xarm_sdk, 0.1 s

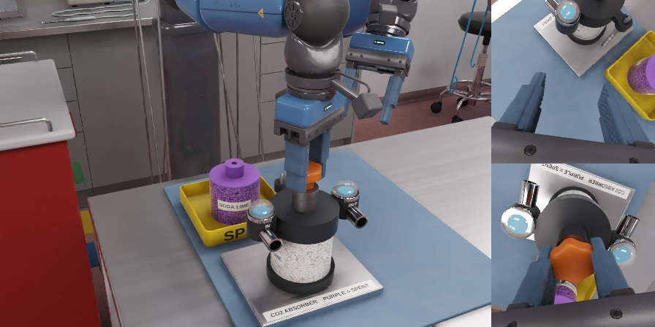R 687 -111 193, 0 0 -100, 44 -90 0, 39. L 597 50 223, 32 -45 -83, -81 -59 0, 59. Base. Camera 1210 -449 555, -79 37 -49, 42 91 0
right.set_servo_cartesian([686.8, -110.9, 193.2, -179.9, 0.0, 26.4])
right.set_gripper_position(353)
left.set_servo_cartesian([596.7, 49.8, 222.7, 179.8, -33.4, -53.6])
left.set_gripper_position(529)
base.move(0.0, 0.0, 0.0)

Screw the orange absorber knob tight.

right.set_servo_cartesian([687.3, -111.0, 192.9, -179.9, 0.0, 20.9])
right.set_gripper_position(253)
left.set_servo_cartesian([597.1, 49.7, 222.4, 179.8, -33.4, -53.6])
base.move(-0.1, 0.0, 0.0)
